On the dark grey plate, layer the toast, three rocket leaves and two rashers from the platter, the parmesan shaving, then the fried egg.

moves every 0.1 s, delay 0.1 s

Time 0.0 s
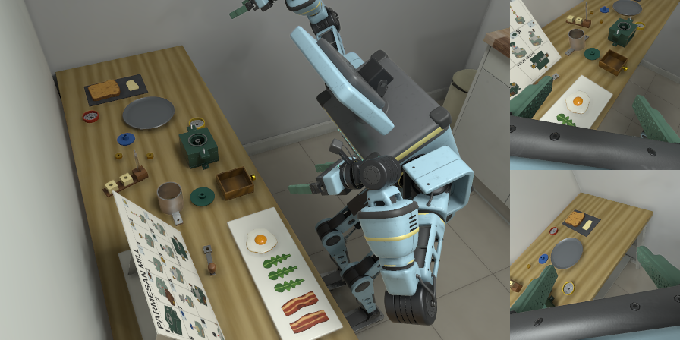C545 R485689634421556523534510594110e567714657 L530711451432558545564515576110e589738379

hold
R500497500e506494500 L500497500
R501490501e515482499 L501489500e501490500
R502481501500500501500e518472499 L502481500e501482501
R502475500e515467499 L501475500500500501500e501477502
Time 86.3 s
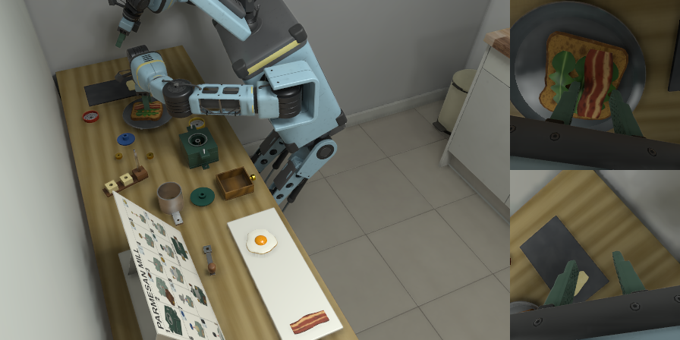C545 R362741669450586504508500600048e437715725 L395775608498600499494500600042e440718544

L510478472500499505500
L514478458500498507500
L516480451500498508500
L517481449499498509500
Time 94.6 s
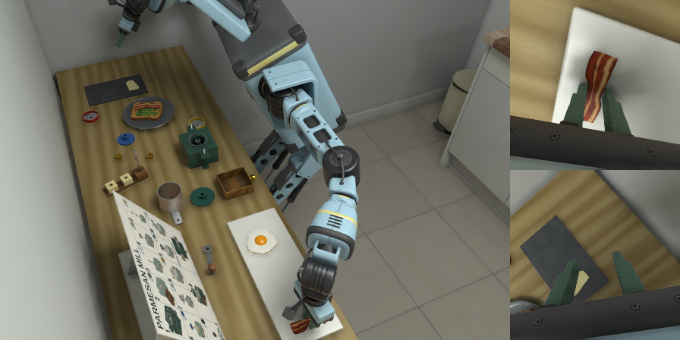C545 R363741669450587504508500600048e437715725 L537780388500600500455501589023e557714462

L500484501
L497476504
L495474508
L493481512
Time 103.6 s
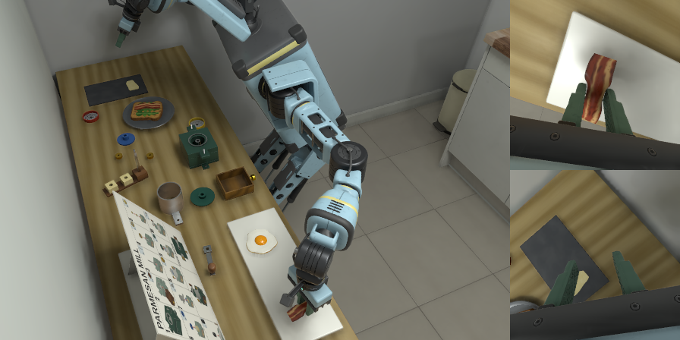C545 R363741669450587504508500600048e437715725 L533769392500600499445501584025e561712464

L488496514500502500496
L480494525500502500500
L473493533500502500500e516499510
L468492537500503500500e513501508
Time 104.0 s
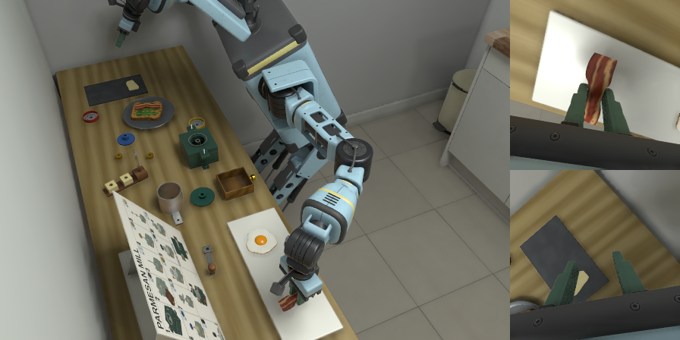C545 R363741669450587504508500600048e437715725 L525767401500600499448501585021e567711467

L467492539500503500500
L467492540500503500500
L467493540501503500500
L467492540501503500500e498500499
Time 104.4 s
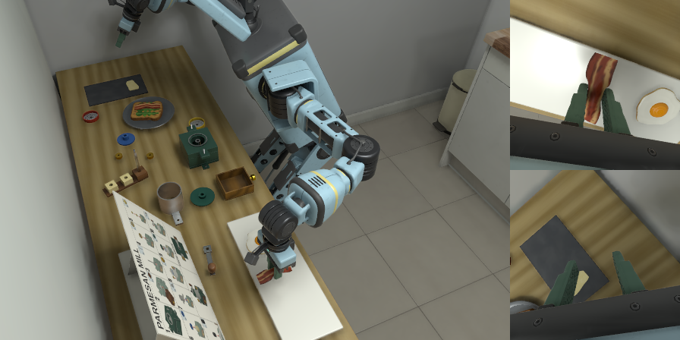C545 R363741669450587504508500600048e437715725 L512764416500600499452501588021e569710469

L467492540501503500500e497503498
L467492540501503500500e492502495
L467492540500503500500e491501494
L468492541500503500500e487502492
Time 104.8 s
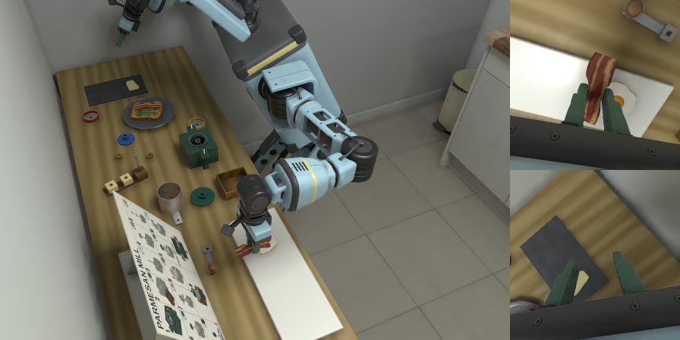C545 R363741669450587504508500600048e437715725 L496760436501600499456501590021e567710467

L468491541501503500500e485501491
L468492541501503500500e480502489
L469491540501503500500e476504488
L469490540500503500500
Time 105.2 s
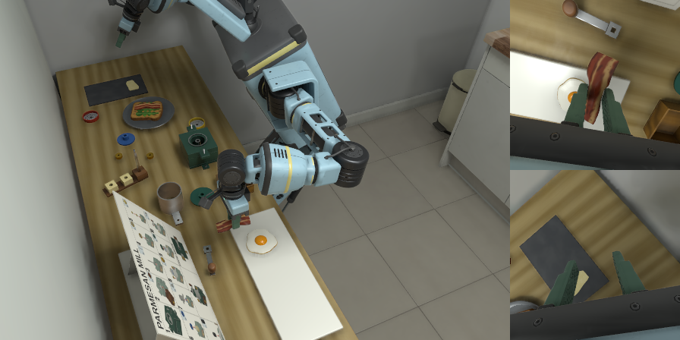C545 R363741669450587504508500600048e437715725 L482756453500600499460501592021e558711463

L469491541500503500500
L470491541501504500500
L470490541501503501500
L471490541501503501500
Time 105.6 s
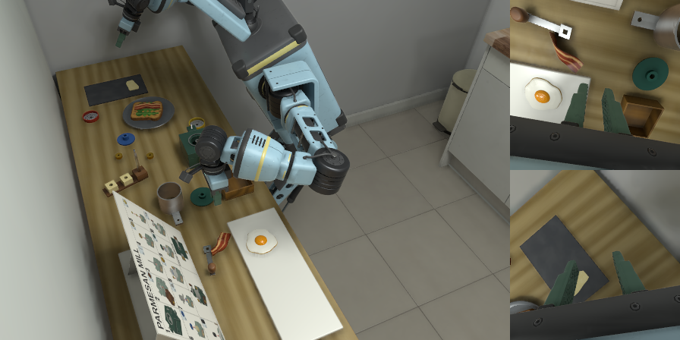C545 R363741669450587504508500600048e437715725 L469751471500600499465501594021e543712457

L471490542501503500500
L471491542500503500500
L471492543500503500500
L471495543501503500500e447498502
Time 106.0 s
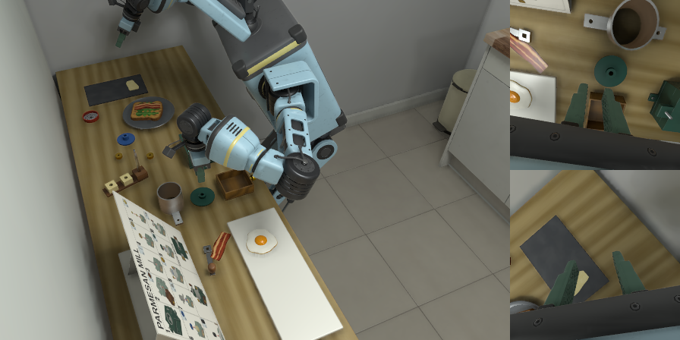C545 R363741669450587504508500600048e437715725 L456747490500600499469501595021e522714455

L471498543501503500500e449496505
L472500543500503500500
L472500544500504500500
L473500545501504500500
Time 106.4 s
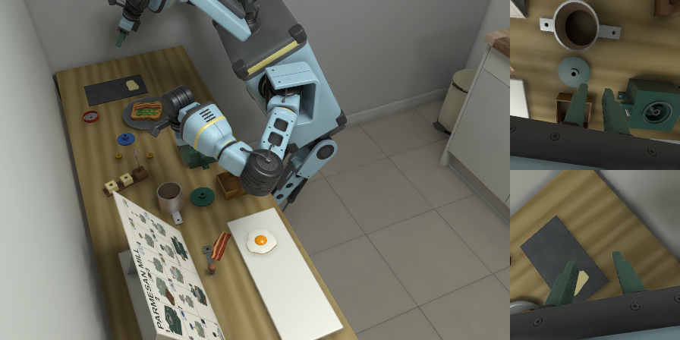C545 R363741669450587504508500600048e437715725 L445747507501600499473501596021e504712457

L473500545501503501500e453493519
L473500545501503501500e456486522
L474499545501503500500e456489526
L474500546501503500500e457494529
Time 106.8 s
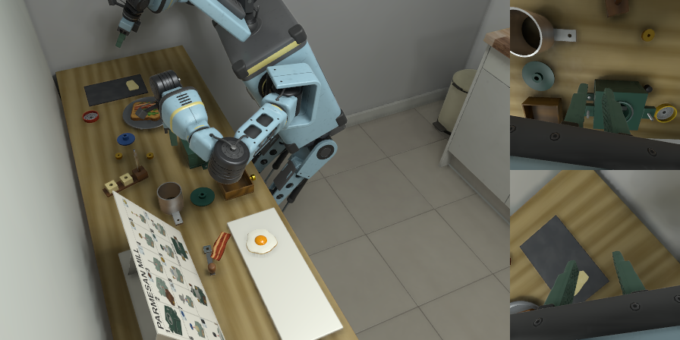C545 R363741669450587504508500600048e437715725 L432746529501600500478500598021e478709469

L474501546500503500500
L475502546500503500500
L475503546501503501500
L476509545501503501500
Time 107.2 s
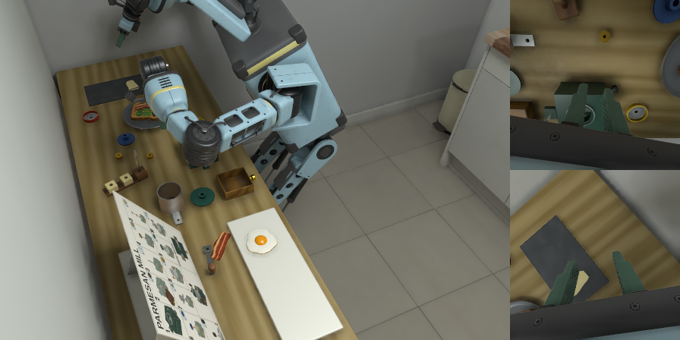C545 R363741669450587504508500600048e437715725 L421747549500600500483500598021e461708484

L477514544501503500500
L477517544500503500500
L477517544500503500500
L477517544501503501500
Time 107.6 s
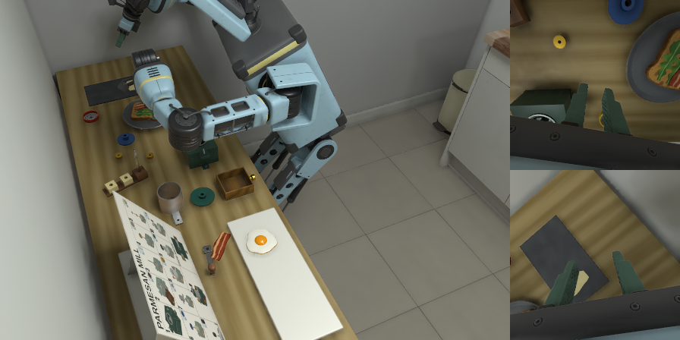C545 R363741669450587504508500600048e437715725 L412753566501600499486501599021e451710497

L478517544501503501500
L478517544500503500500
L478517544500503500500
L478518543501503501500
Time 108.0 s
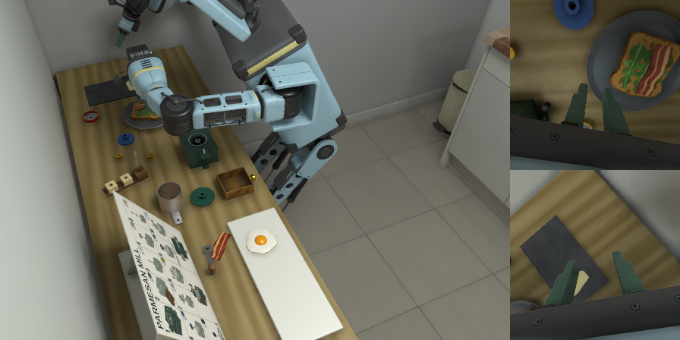C545 R363741669450587504508500600048e437715725 L401762587501600499491501600021e442713522

L480520540501503501500
L486524527
L492527515500501500500
L496524505
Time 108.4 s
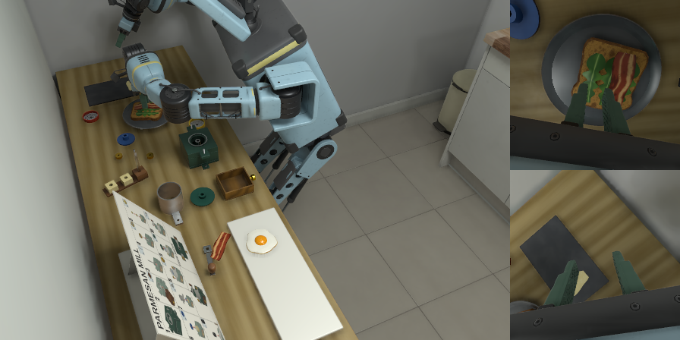C545 R363741669450587504508500600048e437715725 L396770599500600500494500600021e440716535

L499518501
L499509499
hold
L500500500
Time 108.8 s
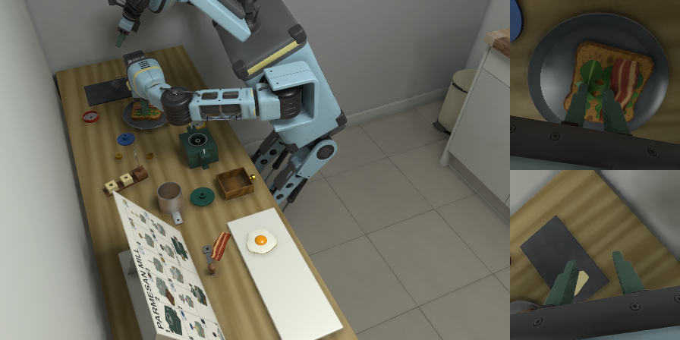C545 R363741669450587504508500600048e437715725 L395776600500600500495500600021e440721537

L500500500
L500499499500500500520
L501492497
L503484493500499501500
L507478481500497505500
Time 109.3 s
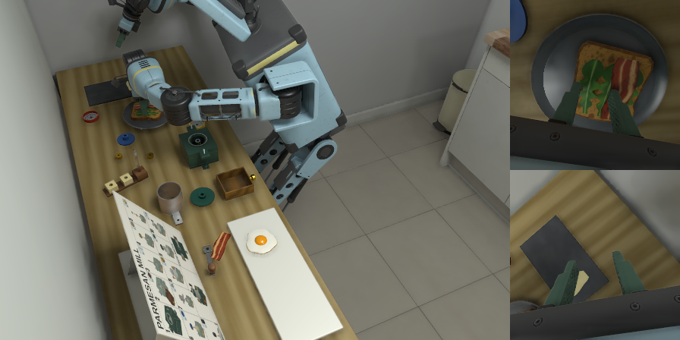C545 R363741669450587504508500600048e437715725 L395773598500600500494500600041e440719535

L512477468499494509500
L515478457498491512500
L518480453498489513500
L519481451498488513500
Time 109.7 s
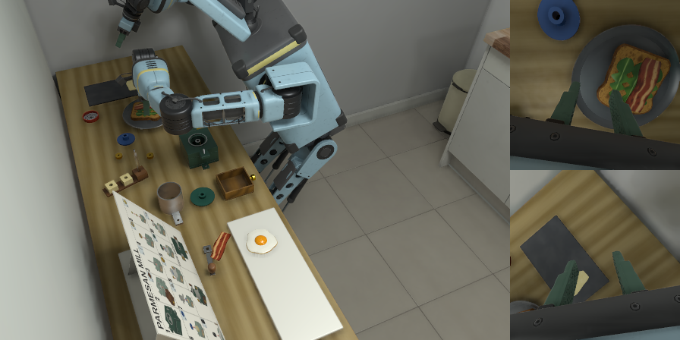C545 R363741669450587504508500600048e437715725 L401764582483598497482500598041e444713513

L520482451497489512500
L521482452496489511500e522485456
L523483452496489510500e524484460
L523483451496489509500e526486463
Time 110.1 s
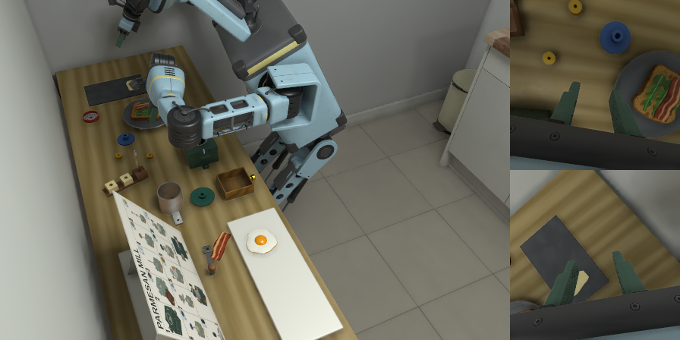C545 R363741669450587504508500600048e437715725 L409757564469594490468500595041e451709498

L522483451496488508500e528489464
L522487450496488507500e530493466
L523493449496488506500e533496466
L523498448497488504500e536499468
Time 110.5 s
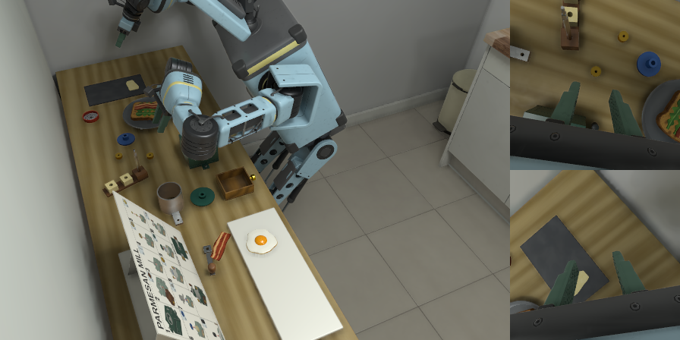C545 R363741669450587504508500600048e437715725 L419750542460589479453500588041e463704482

L523499448497488503500
L523499448498488502500
L523501449499488500500
L523500449500488499500
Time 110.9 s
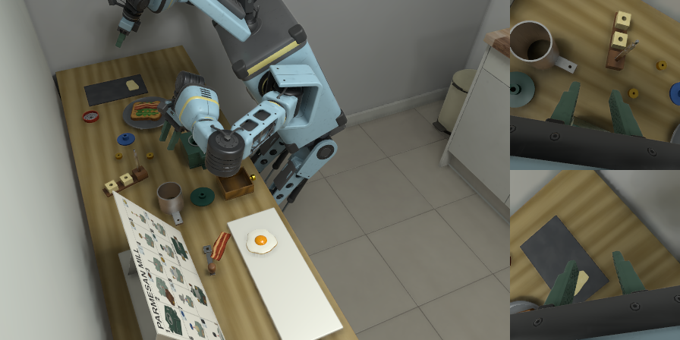C545 R363741669450587504508500600048e437715725 L430750517462587469436499577041e485706465

L524500449501488498500e552504478
L526500451503488497500e555502482
L528501453504489496500
L529501453505489495500
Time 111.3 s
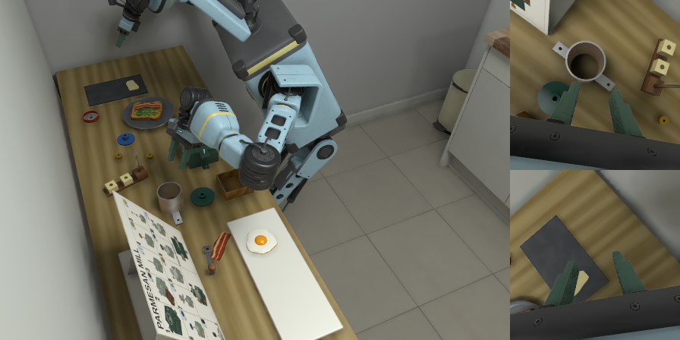C545 R363741669450587504508500600048e437715725 L442750496471590466424499564041e509708457

L530502454506489494500
L530503455508488494500
L530507456509488494500
L528514458509489494500
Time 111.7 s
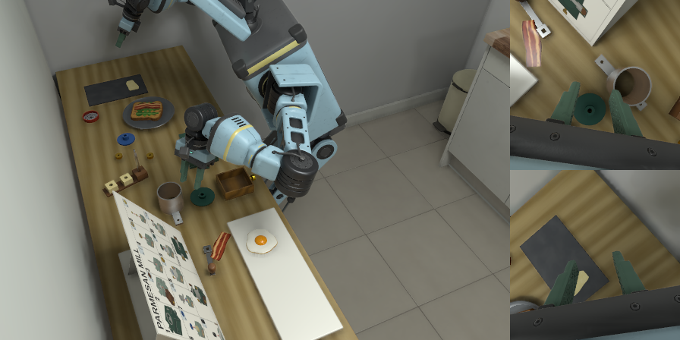C545 R363741669450587504508500600048e437715725 L455752476484595474413499550041e532711456

L527523460509491494500
L527528462510491495500
L527529464511490495500e529507506
L526527467511490496500e522506505
